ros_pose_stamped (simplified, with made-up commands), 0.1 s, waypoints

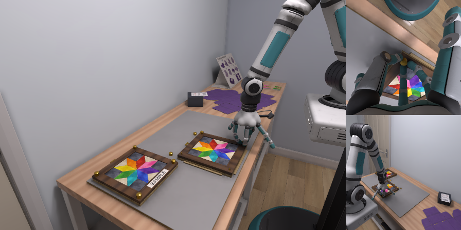R 378 114 51, 0 0 -100, 42 91 0, 19, tips 0 -16 147, 108 -34 133, 11 15 147, -10 14 147, -107 -35 134. Base. Camera 296 937 520, 43 -81 -40, -89 -46 -3
pose: {position: {x: 0.3784, y: 0.1139, z: 0.0514}, orientation: {x: 0.217, y: 0.976, z: 0.000, w: 0.002}}
gripper: {position: 0.0185}
thumb: {thumb_x: 0.0000, thumb_y: -0.0158, thumb_z: 0.1468}
index: {index_x: 0.1080, index_y: -0.0344, index_z: 0.1334}
middle: {middle_x: 0.0105, middle_y: 0.0150, middle_z: 0.1467}
ring: {ring_x: -0.0104, ring_y: 0.0142, ring_z: 0.1472}
little: {little_x: -0.1069, little_y: -0.0348, little_z: 0.1337}
base: {forward: 0.0000, left: 0.0000, turn_left: 0.000}

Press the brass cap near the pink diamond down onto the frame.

pose: {position: {x: 0.3793, y: 0.1155, z: 0.0554}, orientation: {x: 0.212, y: 0.977, z: -0.003, w: 0.001}}
gripper: {position: 0.0242}
thumb: {thumb_x: 0.0000, thumb_y: -0.0196, thumb_z: 0.1467}
index: {index_x: 0.1080, index_y: -0.0343, index_z: 0.1335}
middle: {middle_x: 0.0122, middle_y: 0.0177, middle_z: 0.1467}
ring: {ring_x: -0.0121, ring_y: 0.0170, ring_z: 0.1472}
little: {little_x: -0.1069, little_y: -0.0349, little_z: 0.1336}
base: {forward: -0.0006, left: 0.0003, turn_left: 0.000}
